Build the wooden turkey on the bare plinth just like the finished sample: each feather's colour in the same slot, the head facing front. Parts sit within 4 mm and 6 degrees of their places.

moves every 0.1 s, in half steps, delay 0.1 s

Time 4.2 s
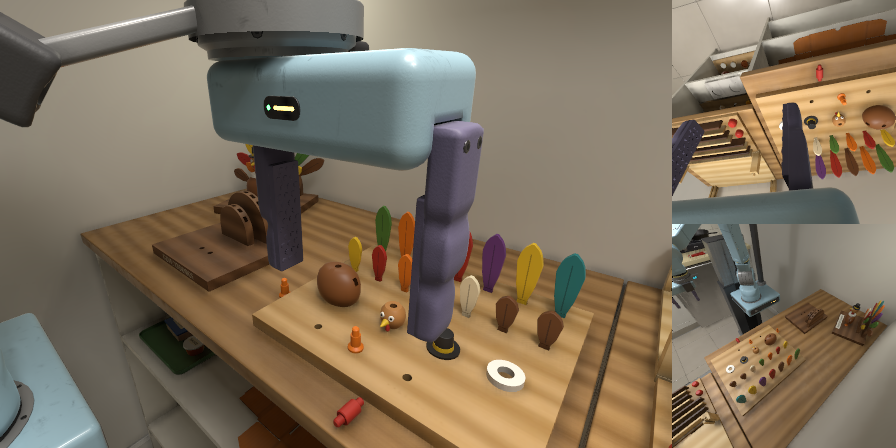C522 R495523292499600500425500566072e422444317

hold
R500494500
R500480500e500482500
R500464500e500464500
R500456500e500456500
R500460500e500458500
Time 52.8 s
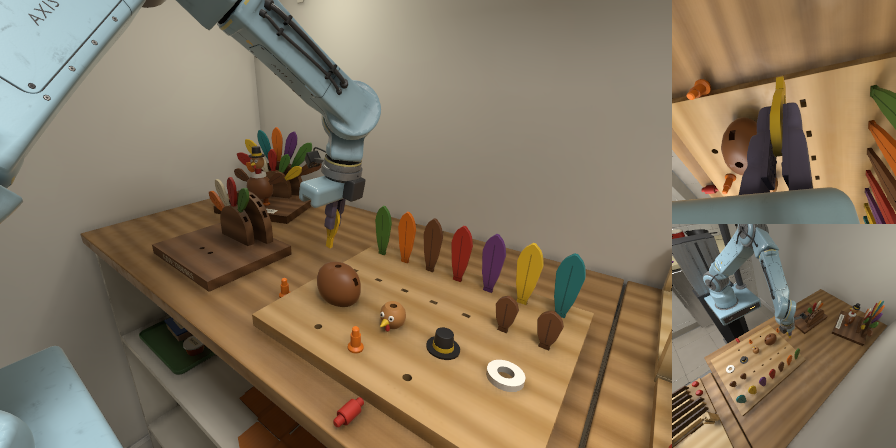C522 R496564406482597514567501574006e452466358

R434482527527502529500
R434484527525500528500
R434486527525500528500
R435490530527500529500
R437494531527500529500
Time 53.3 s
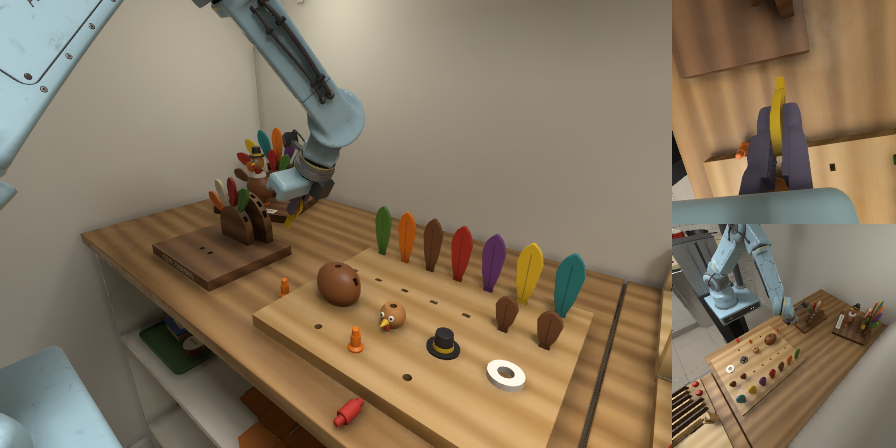C522 R478559413458583537568501574006e456460352

R442504534525500528500
R445512536522500526500
R457518531517500519500
R467522525510500510500
R479518516504500505500e496518519
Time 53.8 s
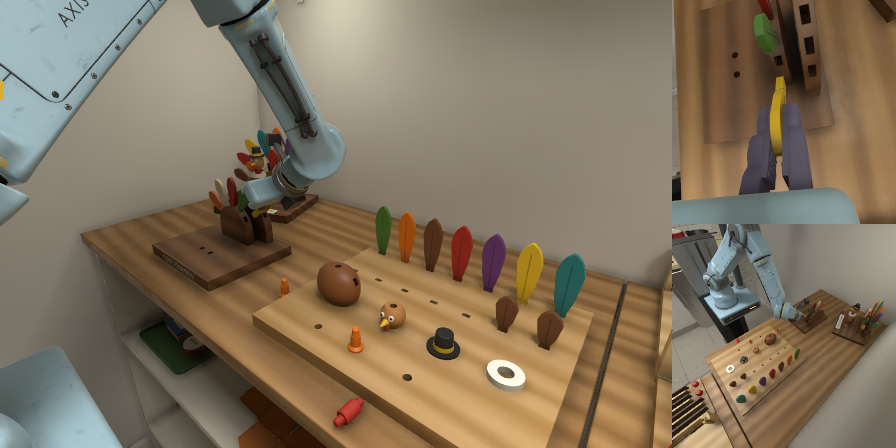C522 R462560422441562552567502574006e461465354

R490510510
hold
hold
hold
R494504503
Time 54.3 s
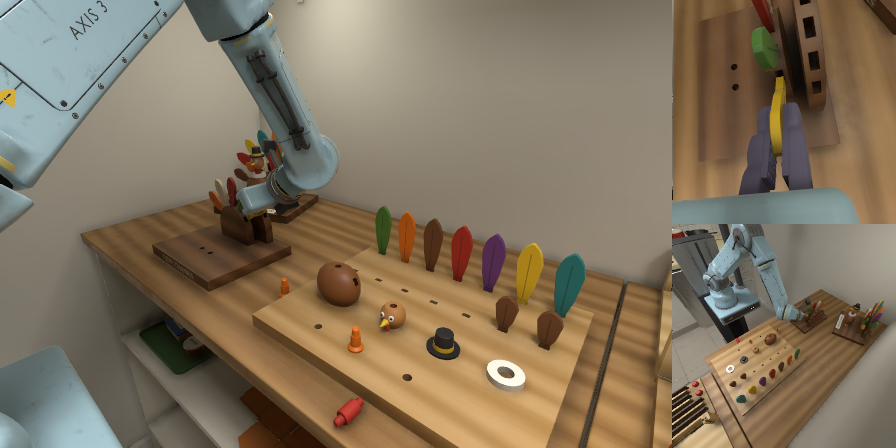C522 R459563424440559554567502574006e461467357

R489508507500502500500
R488510509
R491510508500500500500
R489512512
R487514515499498502500
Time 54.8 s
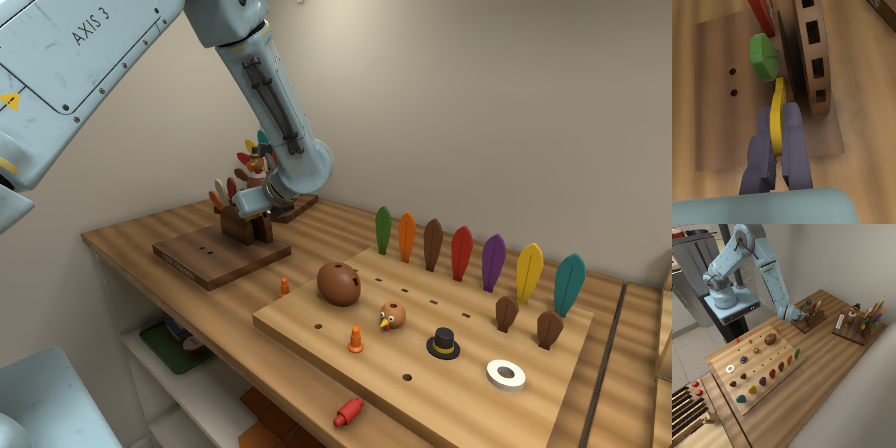C522 R457565426440559554568502573006e460468358

R489512512
R494508506
hold
hold
R499502502500498500510
hold
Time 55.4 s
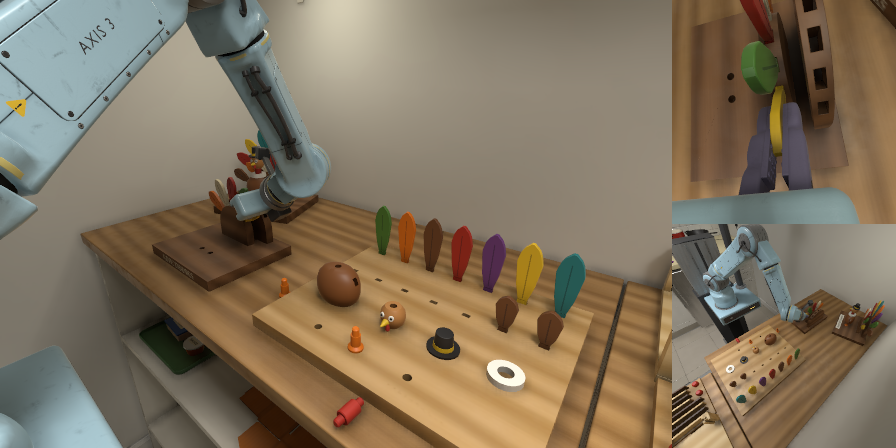C522 R455567428439559553567503574006e459471360

hold
hold
R506496497
R516488493
R530474480
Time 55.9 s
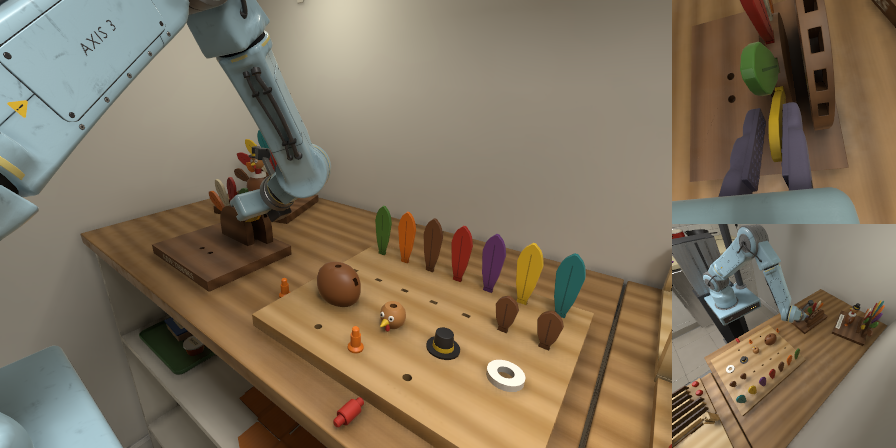C522 R455567428439559553567503575016e460471360

R544460463
R563456451496500495503
R578464448492500491500
R587474453489500487500
R593484454486500485500
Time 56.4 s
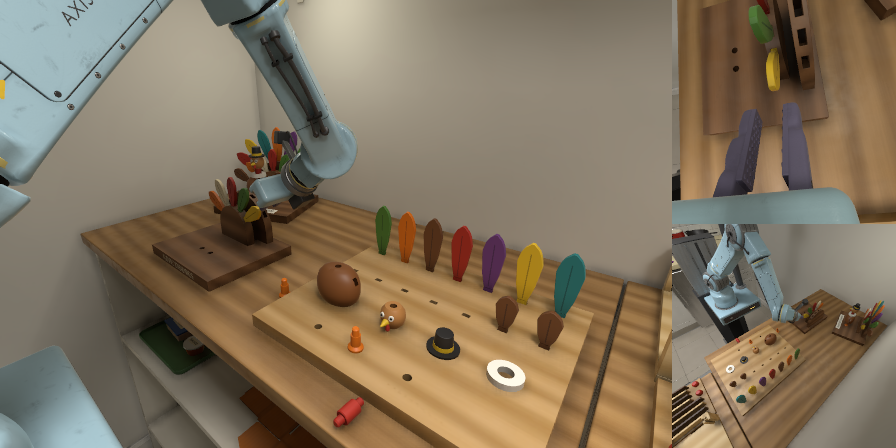C522 R469558418441563551567502574019e464463352

R598488453484500484500
R596492456485500482500
R596494456485500482500
R596496456485500482500e518508497
R599498455485500482500
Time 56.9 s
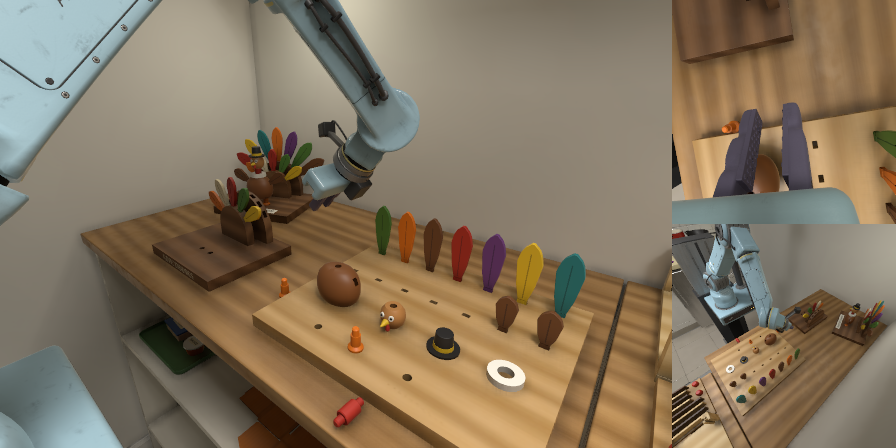C522 R493555407451576543567502574019e470461347

R599498455485500482500
R599496455483500481500
R598496457483500481500
R595498458485498482500
R601498456485500482500
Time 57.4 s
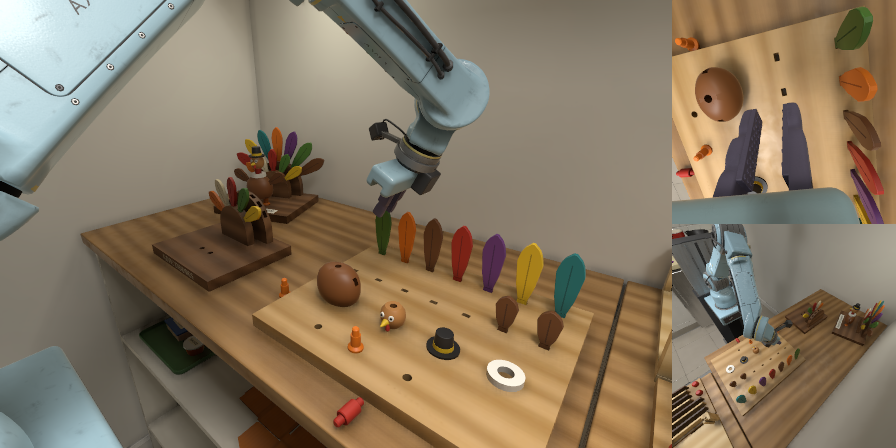C522 R523554393466590529567502574019e478465346

R599498455485500482500
R598498457485500482500
R599500455485500482500
R598500457486500480500
R597500459486500480500
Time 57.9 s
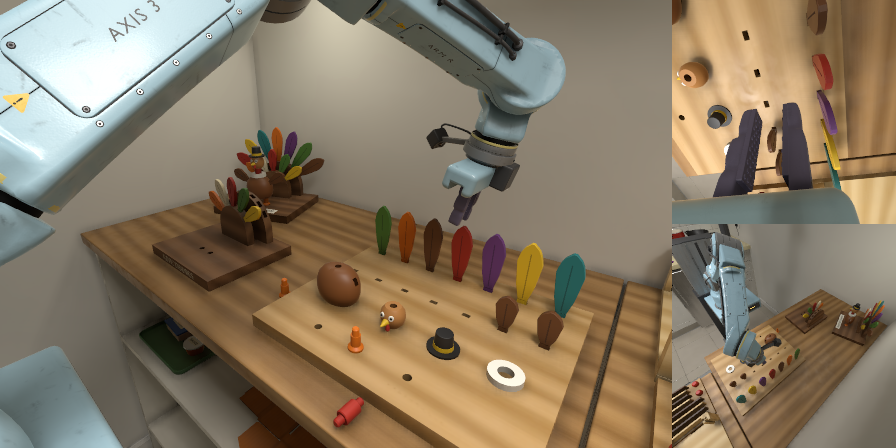C522 R551553381482597515567501575019e489474345

R598500457485500482500
R597504459487500483500
R593506461488500484500
R576510467492500491500
R552518477496500495500
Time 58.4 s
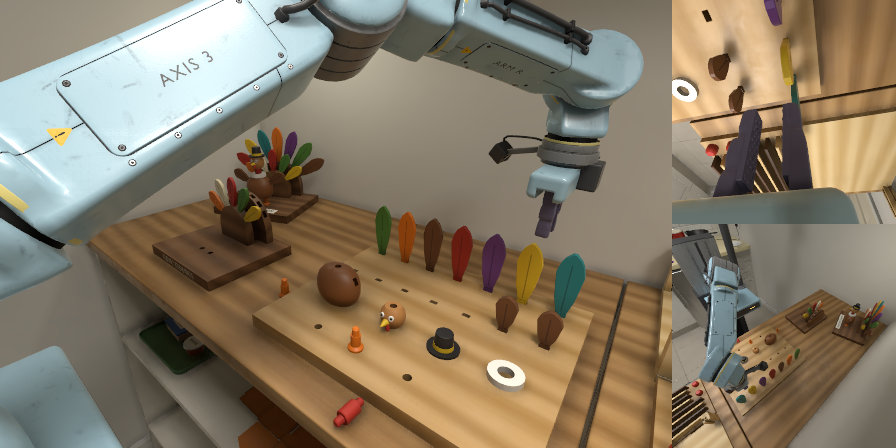C522 R577554369497600502566501575019e503487342

R528520488
R508514498
R503508499
hold
hold
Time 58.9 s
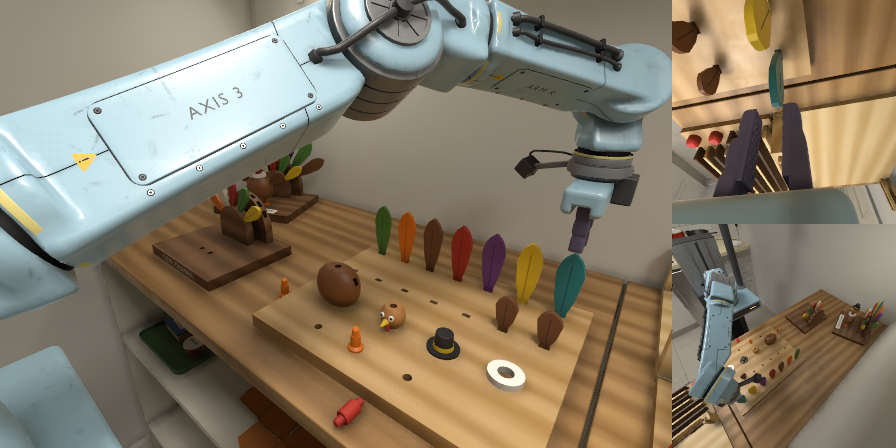C522 R585558366499600500566501575019e509494339

hold
R500514500
R500530500
R500548500
R498556499
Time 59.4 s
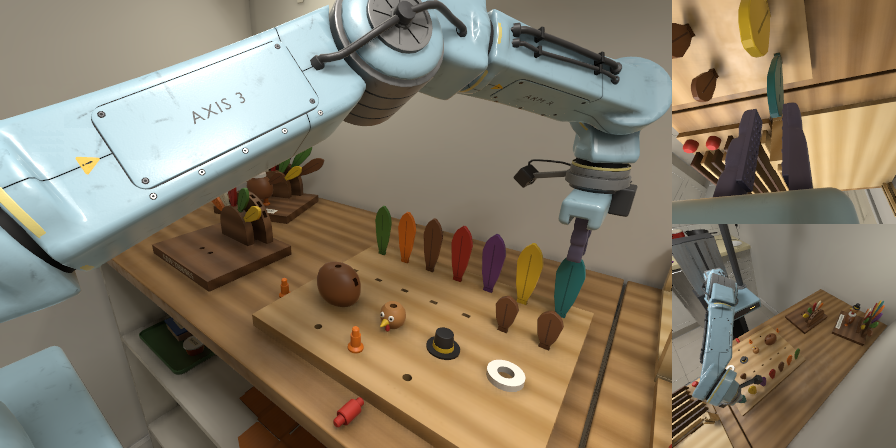C522 R585562366499600500566501575019e509496340

R498556496
R496544495e499514511
R496528495e497510510
R498516499
hold
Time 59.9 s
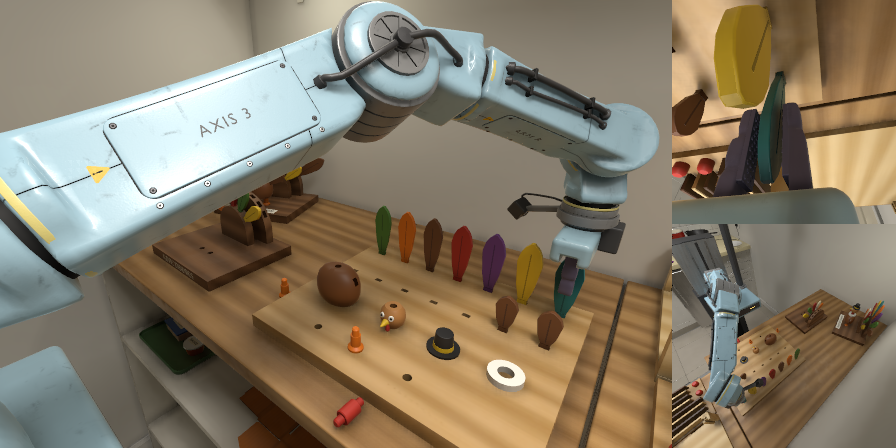C522 R584574365499600500566501575019e509500342

hold
R499500502500500500481
hold
hold
hold
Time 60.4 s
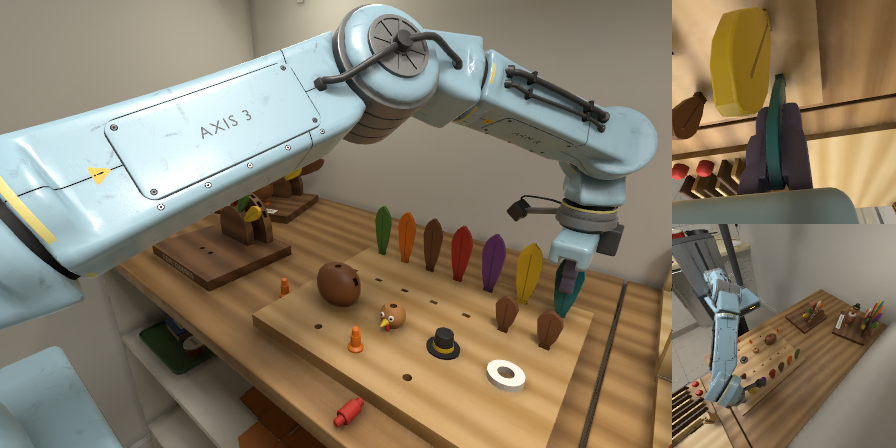C522 R584574365499600500566501575007e509500342

hold
hold
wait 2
R500486500
R500466500
R498438499
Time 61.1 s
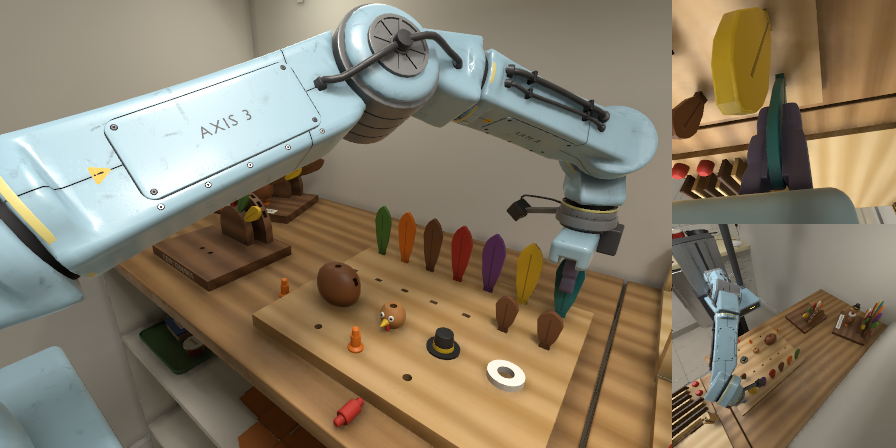C522 R584573365499600500566501575006e509500342

R497418501
R488402505499500497500
R478400510496500495500
R458406522494500494500
R440422533496500495500
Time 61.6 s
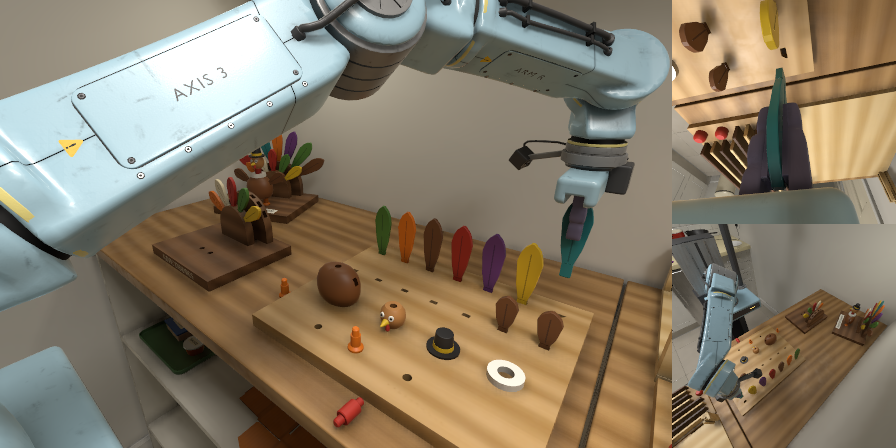C522 R582551366501600499566500575006e504488341

R425440543495502497500
R418456547495502497500
R411474551496500495500
R406484552494500494500
R408496553494500494500e417476536
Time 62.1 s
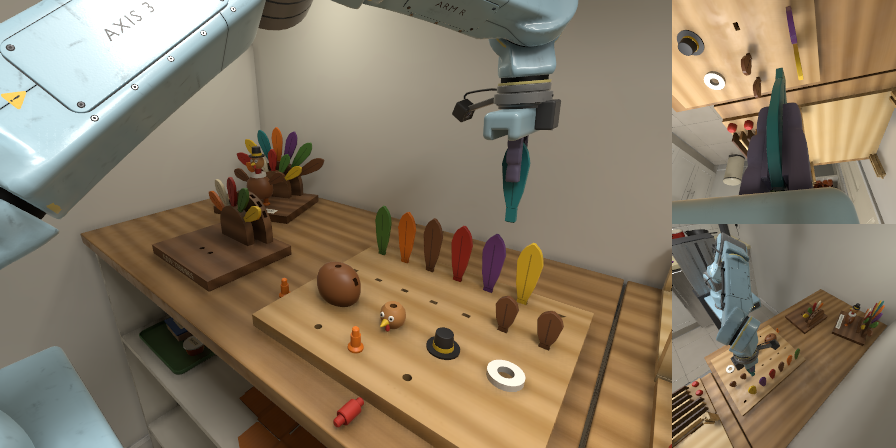C522 R561536378506600495567500574006e483472348

R408508556495500497500e418484534
R407514555496500495500
R410516552496500495500
R414516550497500498500
R420514547497500498500
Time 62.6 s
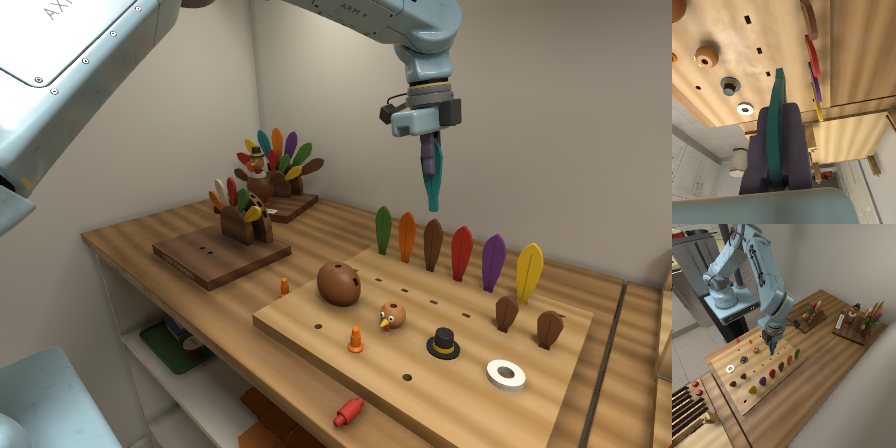C522 R536537393511599490567500574006e462467356

R442508534
R466504520
R486500508500500500500
hold
hold
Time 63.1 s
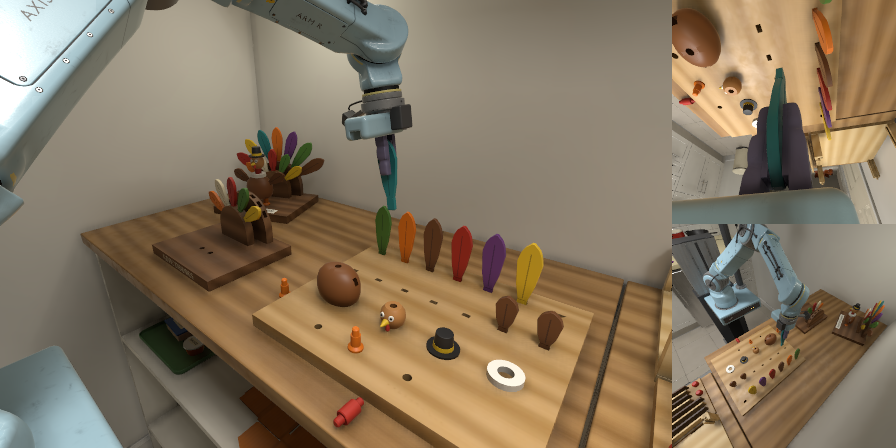C522 R522539400512599488567501574006e452467359

hold
B500505500
B500517500
B500532500
B500543500
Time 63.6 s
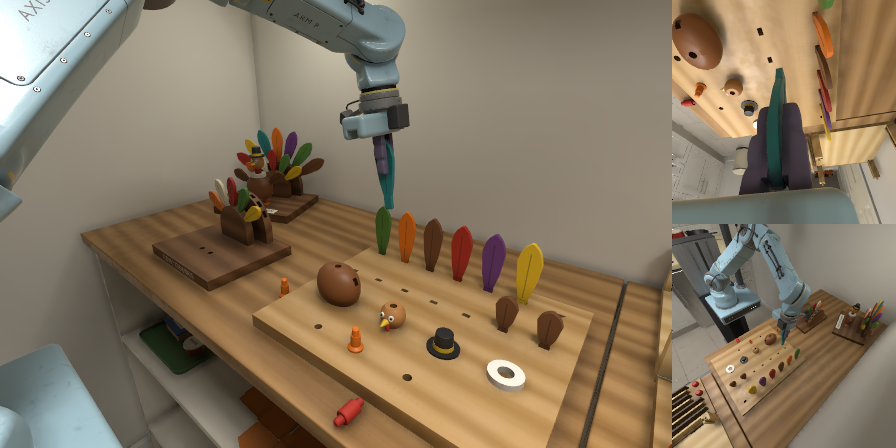C522 R520539402512599488567501574006e450467361

B500547500
B500545500
B500535500
B500519500
hold
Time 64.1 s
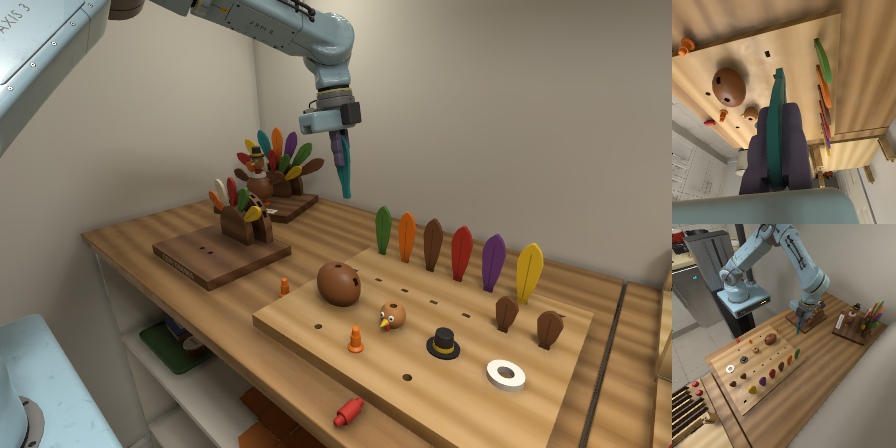C522 R502539418513598488567501574006e432467377

hold
hold
hold
hold
hold
